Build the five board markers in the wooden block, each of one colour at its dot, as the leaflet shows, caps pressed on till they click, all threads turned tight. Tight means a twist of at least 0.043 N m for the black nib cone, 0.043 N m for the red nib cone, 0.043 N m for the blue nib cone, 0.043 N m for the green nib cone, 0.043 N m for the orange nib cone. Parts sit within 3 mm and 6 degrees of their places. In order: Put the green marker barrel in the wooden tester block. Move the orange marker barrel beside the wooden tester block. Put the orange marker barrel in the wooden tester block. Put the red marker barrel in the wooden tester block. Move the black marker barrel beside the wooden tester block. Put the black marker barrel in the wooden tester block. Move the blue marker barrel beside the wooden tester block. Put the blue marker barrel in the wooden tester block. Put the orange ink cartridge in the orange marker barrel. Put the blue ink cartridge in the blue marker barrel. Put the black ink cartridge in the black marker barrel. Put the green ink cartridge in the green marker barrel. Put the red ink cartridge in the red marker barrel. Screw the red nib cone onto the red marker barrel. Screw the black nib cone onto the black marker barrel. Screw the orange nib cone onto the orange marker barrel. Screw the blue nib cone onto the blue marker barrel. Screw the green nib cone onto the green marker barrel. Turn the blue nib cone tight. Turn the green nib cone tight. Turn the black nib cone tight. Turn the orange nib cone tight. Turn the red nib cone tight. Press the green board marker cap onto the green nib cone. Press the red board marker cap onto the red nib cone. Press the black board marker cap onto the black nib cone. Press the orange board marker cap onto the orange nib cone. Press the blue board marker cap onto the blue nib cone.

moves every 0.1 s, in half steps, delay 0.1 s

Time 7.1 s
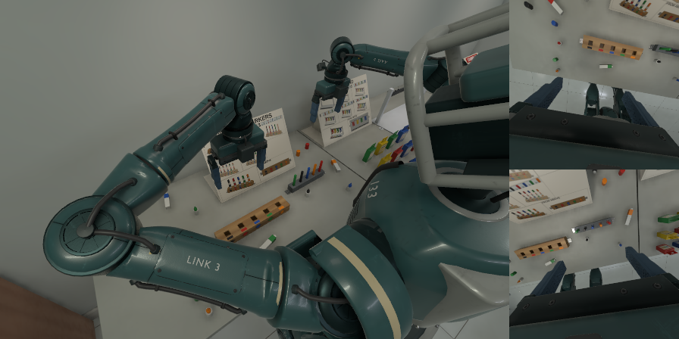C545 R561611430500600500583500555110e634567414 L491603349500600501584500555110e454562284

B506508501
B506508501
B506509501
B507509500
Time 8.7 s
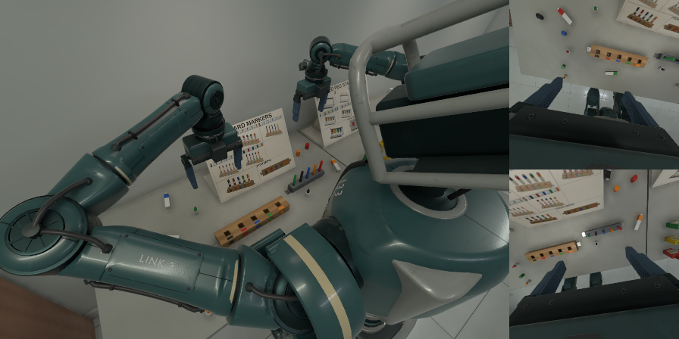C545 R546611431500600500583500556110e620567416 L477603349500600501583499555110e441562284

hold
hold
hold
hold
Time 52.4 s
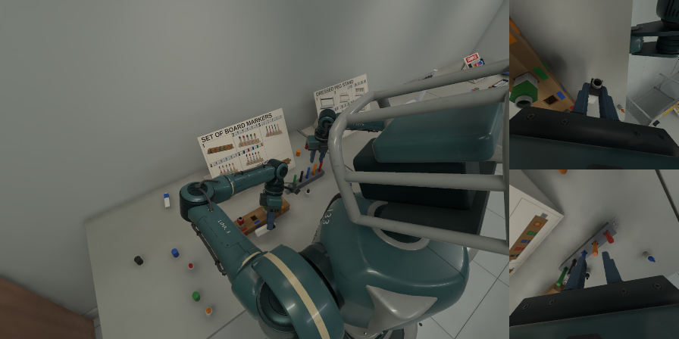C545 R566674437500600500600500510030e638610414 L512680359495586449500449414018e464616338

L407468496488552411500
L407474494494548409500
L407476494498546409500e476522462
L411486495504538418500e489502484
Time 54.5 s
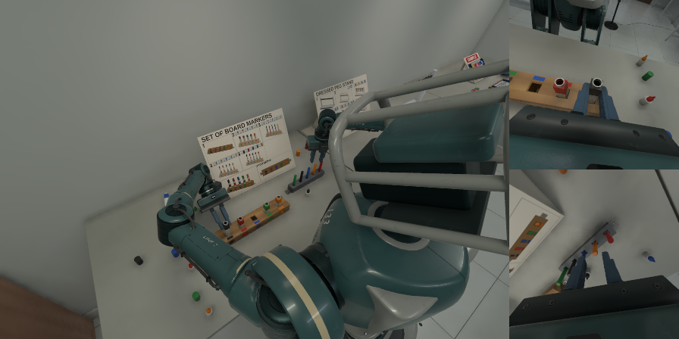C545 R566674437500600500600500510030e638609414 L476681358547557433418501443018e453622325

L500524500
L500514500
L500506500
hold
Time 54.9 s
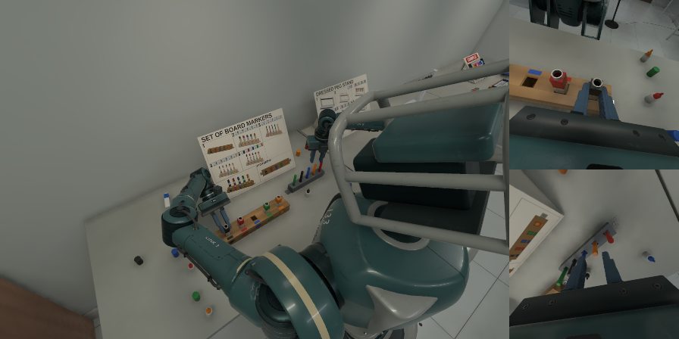C545 R566674437500600500600500510030e638609414 L475686359547558433418501443018e454625326

hold
L500502500500500500524
L502500500
hold
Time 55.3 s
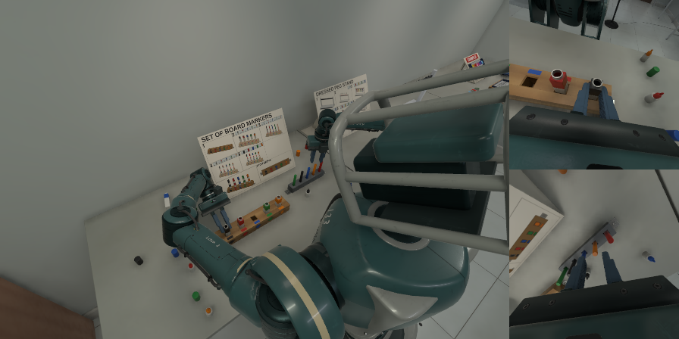C545 R567674437500600500600500510030e638609414 L476686359547558433418501443023e454626326

L498496502
L492486510
L483476520500498502500
L464468534499488516500e512474518
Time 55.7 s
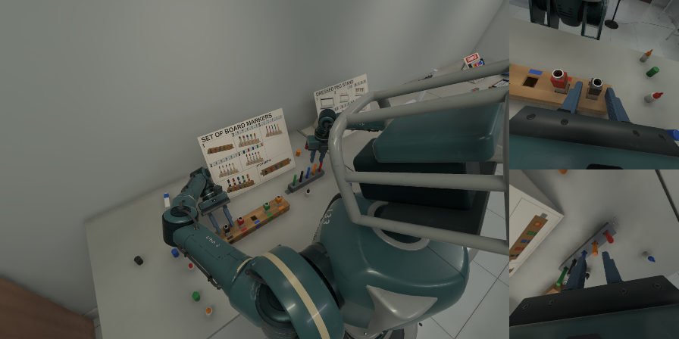C545 R566674437500600500600500510030e638609414 L475685359547557433418501443042e454625326

L443468542499476535500e512460520
L433478544501456555500
L431494542503440569500
L427504541506428572500
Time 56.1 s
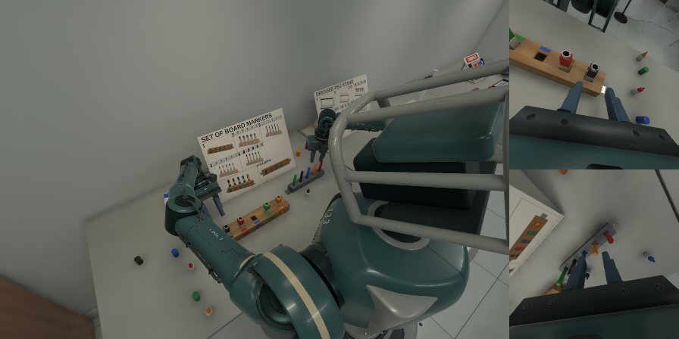C545 R567674438500600500600500510030e638609414 L465679368544568442432483429042e456618330

L427506541509422567500
Re500500498 L429508541512416561500e475460464
L430508540517412554500e475464464
L429506541520410547500e478470460
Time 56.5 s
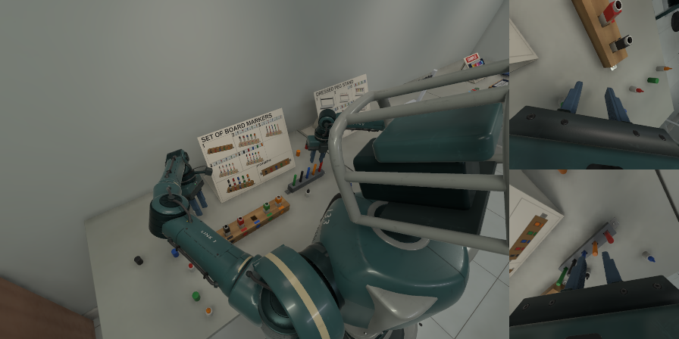C545 R567674438500600500600500510030e638609414 L450680377530590469495469405042e451611324

L427506541524406540500e478476462
L429508541529404531500e480480461
L427508541533402524500
L427506541538404517500
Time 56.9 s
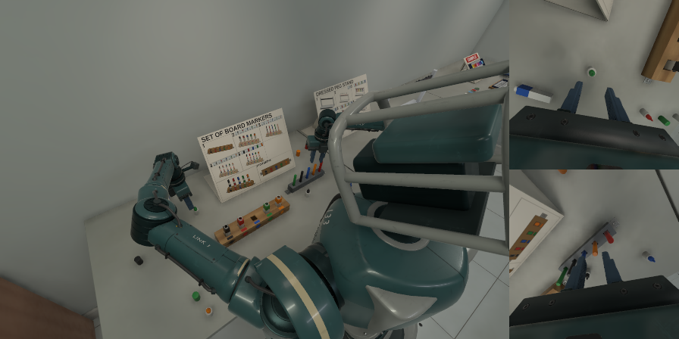C545 R567674437500600500600500510030e638609414 L435681386513599500563492423042e446605316

L429508541543404510500
L430510540547408501500e486506470
L430512540550410494500e489518474
L428518539549420488500
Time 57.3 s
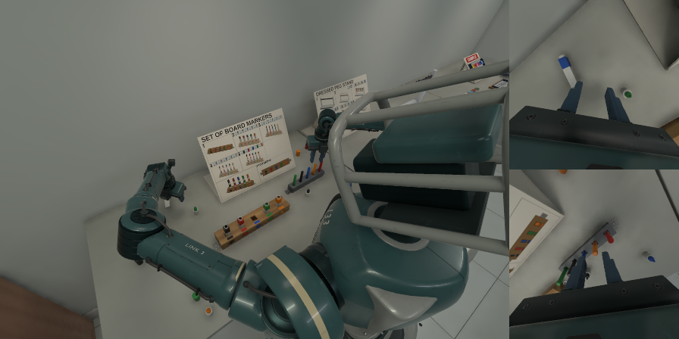C545 R566674437500600500600500510030e638609414 L419683395495594533598511483042e442606309

L432526536546432485500
L452530524531458490500
L476530513514482497500
L493518505
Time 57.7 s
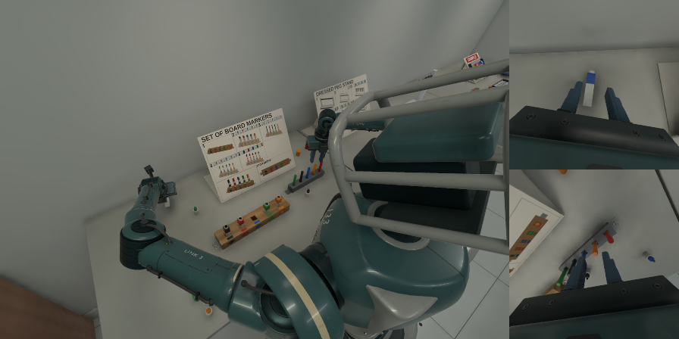C545 R566674438500600500600500510030e638609414 L406688402482582554594499533042e442613308

hold
L502502500500500500500
hold
hold
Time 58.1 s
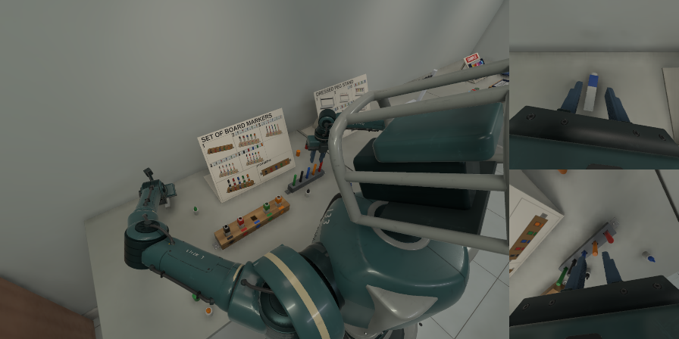C545 R566674437500600500600500510030e638609414 L405690403481581555594499534042e442615309

hold
L500510498500498500500
L499520496500496498500
L501532496500496498500
L502536498500498500471
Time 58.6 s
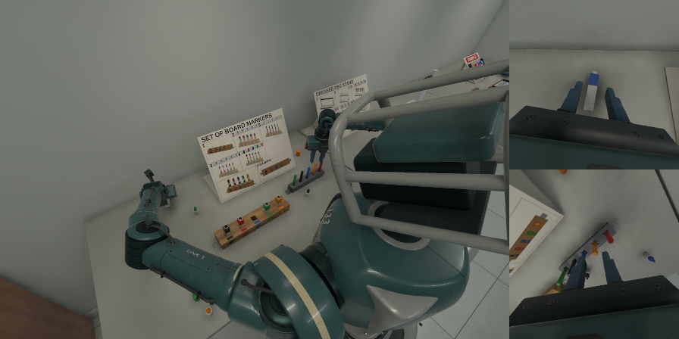C545 R567674437500600500600500510030e638609414 L405692402481582554593498536042e442616309

L500532498
L500520498
L500510498
hold
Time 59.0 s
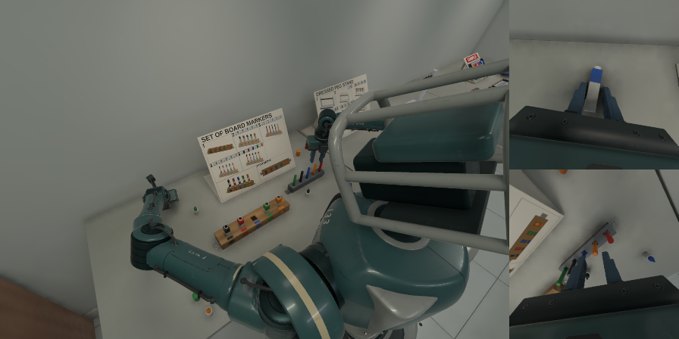C545 R566674438500600500600500510030e638609414 L405698402480582554593498537024e443620310

hold
hold
L500500500500498500495
hold
hold
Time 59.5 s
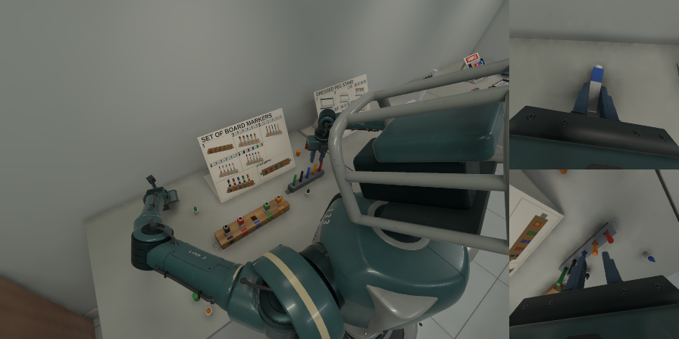C545 R566674437500600500600500510030e638609414 L405699401480582554593498537018e443620310

hold
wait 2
L504488497
L511476492500494498500
R500500500 L524472479495478493500e493438497
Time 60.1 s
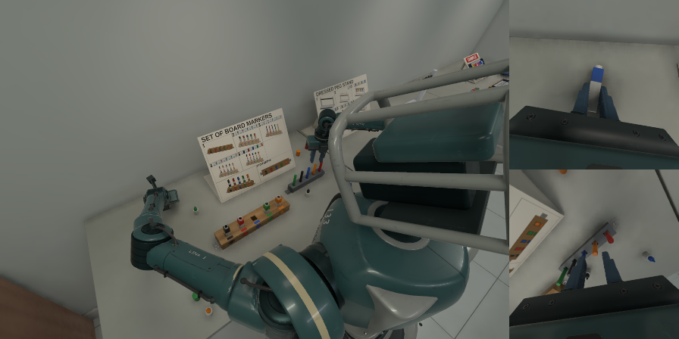C545 R566674438500600500600500510030e638609414 L406698401480582554593498537018e443619310

L538480466489462488500e498432500
L544484457487454486500e499442494
L546488452487446488500e496470489
L549492450488436490500e495490483
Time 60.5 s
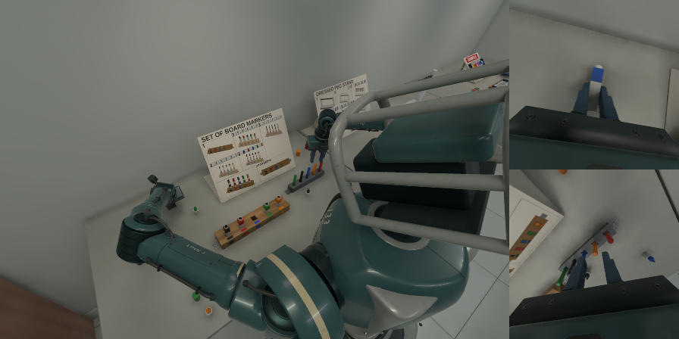C545 R567674438500600500600500510030e638609414 L412693395474586544581495558018e442607308

L557494446489428494500e492516481
L563496439489420498500e497518495
L570496429491410504500
L573496428494406511500
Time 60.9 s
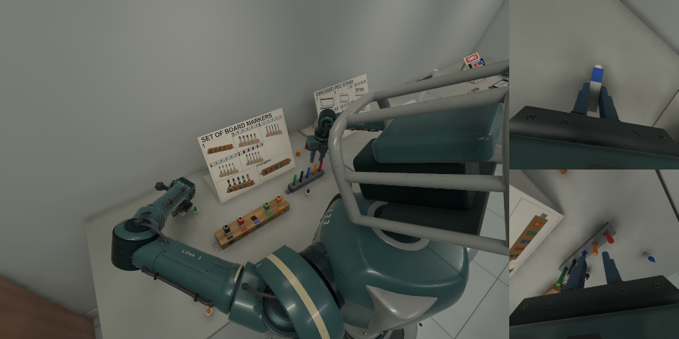C545 R566674438500600500600500510030e638609414 L424692383462590520542498591018e441608305

L573500428496408519500
L572510431498418523500e519508543
L562516441500436520500
L540520464500464512500
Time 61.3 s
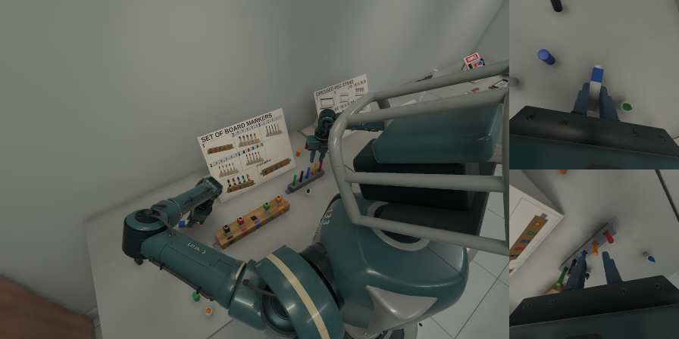C545 R566674438500600500600500510030e638609414 L439692368449585488479501598018e444608312

L519520484499486504500
L505512495
hold
hold
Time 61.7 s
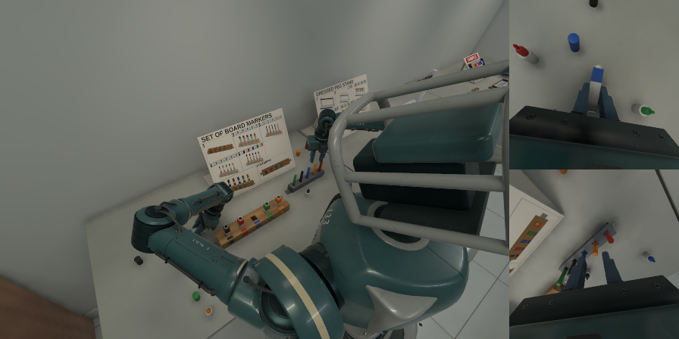C545 R566674438500600500600500510030e638609414 L444695363447582480463499593018e445611315

L502506500
L502510500
L500512500502498500500
L500514500
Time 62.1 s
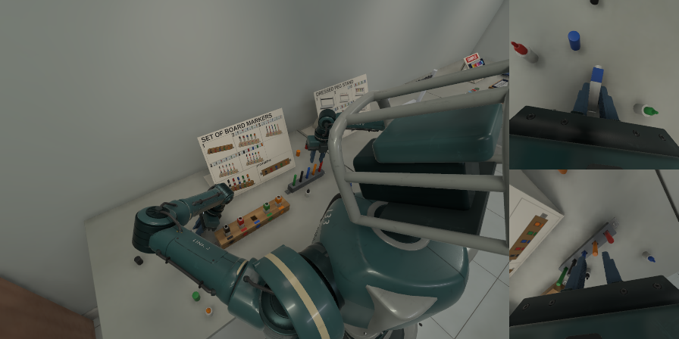C545 R566674438500600500600500510030e638609414 L444697362447582480463499593018e446612316

L500514500
L500510500
L500506500e500512498
hold
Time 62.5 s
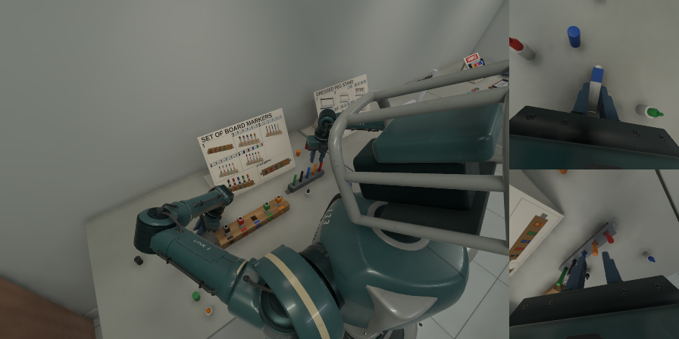C545 R566674438500600500600500510030e638609414 L444699362447583480462499593018e446613316

hold
hold
L500500500
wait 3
L500500500500500500524
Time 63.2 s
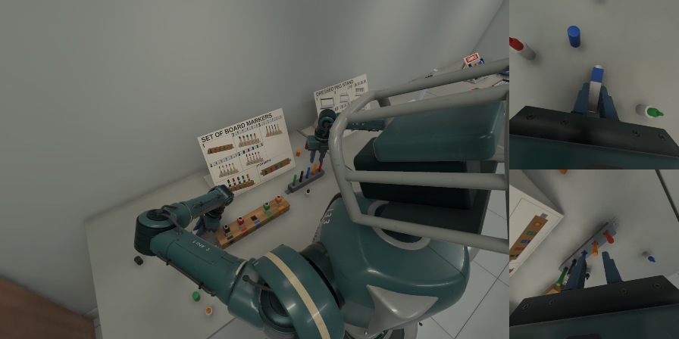C545 R566674438500600500600500510030e638609414 L444699363447583480462499593018e446614315

L500502500
hold
L500502500
hold
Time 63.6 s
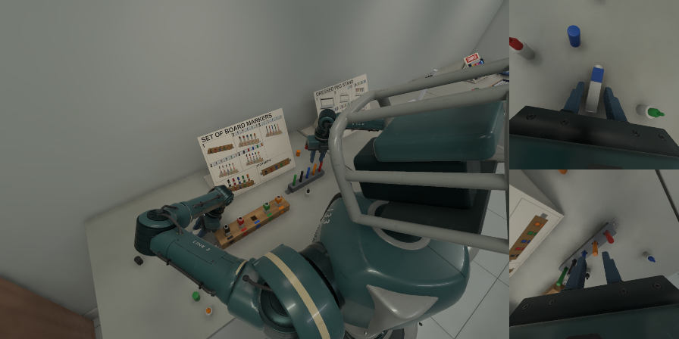C545 R566674438500600500600500510030e638609414 L444699362447583480462499593041e446615315

hold
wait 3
L500488500
L500474500500500498500
L498468498506500487500
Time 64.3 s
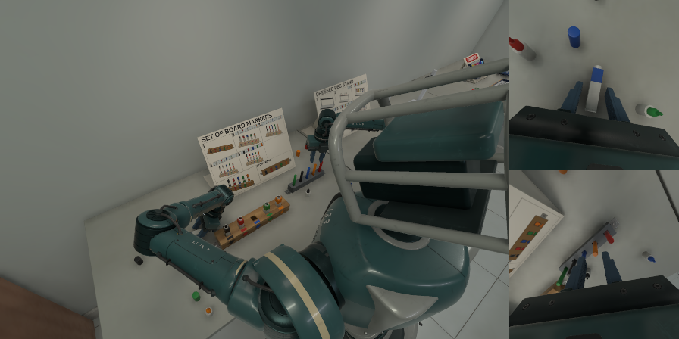C545 R566674438500600500600500510030e638609414 L444698363448583480462499593042e445614315

L495472497511500473500
L495482497516500458500
L498490498521500449500
L498494500522500447500e477500423
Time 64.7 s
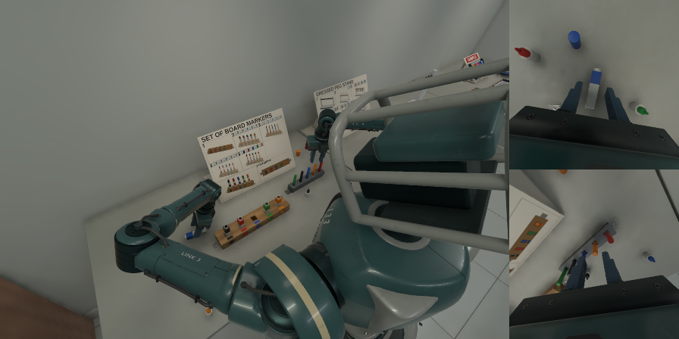C545 R566674438500600500600500510030e638609414 L444692362468594488462499593042e441611305

L498494500522500447500
L498492500522500447500
L496492499522500447500
L496492499522500447500
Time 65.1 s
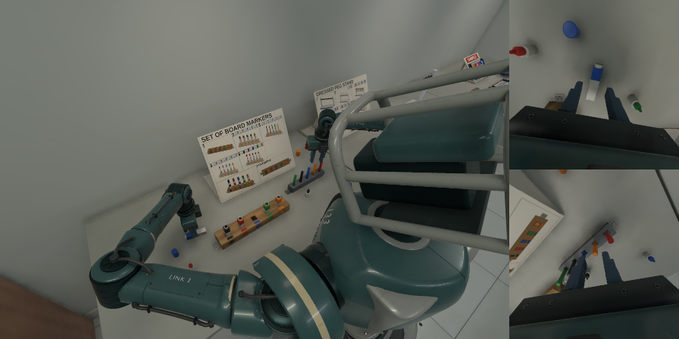C545 R566674438500600500600500510030e638609414 L443691362507600503462500593042e437612290

L496492499522500447500
L495492497522500449500
L495494497519500453500
L495500497514500467500
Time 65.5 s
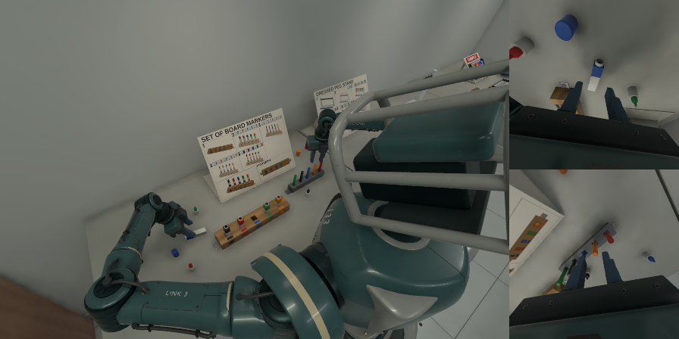C545 R566674438500600500600500510030e638609414 L442689362543588518462499593042e436618282

L498510498507500482500
L500510500503500493500
L500506500
hold
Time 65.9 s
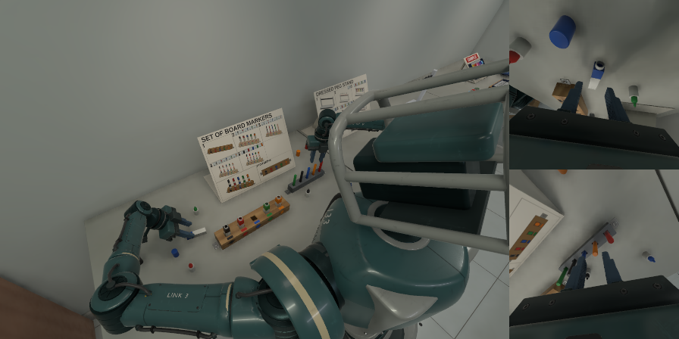C545 R566674438500600500600500510030e638609414 L441690362554581522462499593042e437622282

hold
L500510500
L498520500e502500508
L498532498
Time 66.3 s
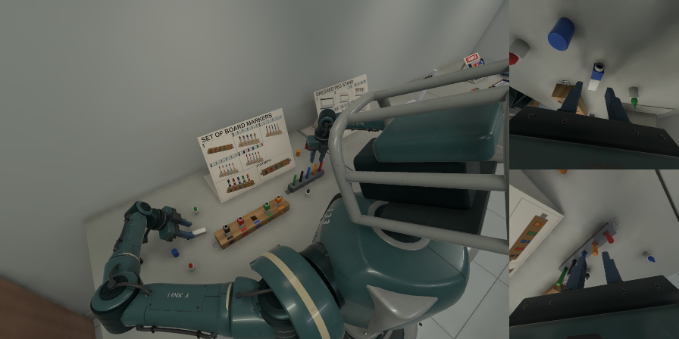C545 R566674438500600500600500510030e638609414 L441691362554581522462500593042e437623282

L498536498500500502471
L500532498
L498520500
hold
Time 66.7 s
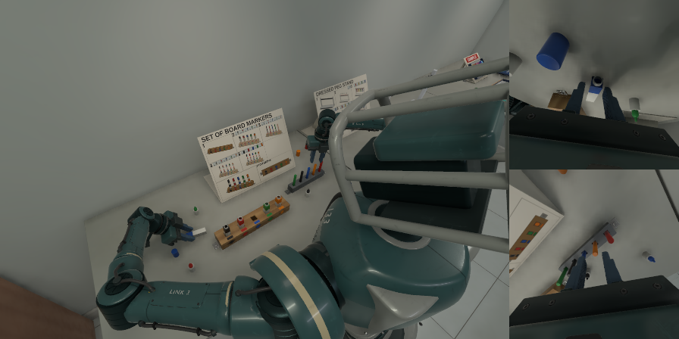C545 R566674438500600500600500510030e638608414 L441698361553582522462499593029e438625284

L500502500
hold
L500500500
L500500500498500500494
hold
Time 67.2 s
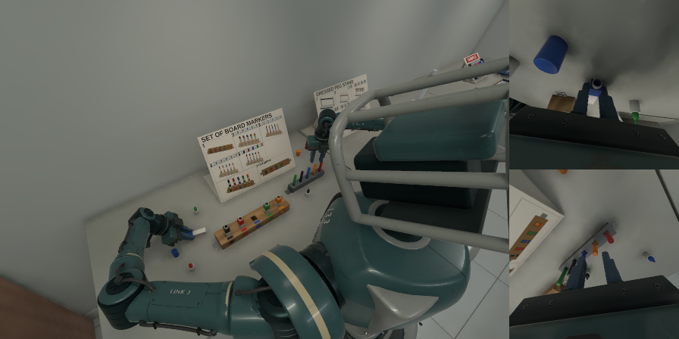C545 R566674438500600500600500510030e638608414 L441699361553582522462499593018e438625284

L500500500500500500500
hold
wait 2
L502482502500500502500
L504460501505504505500
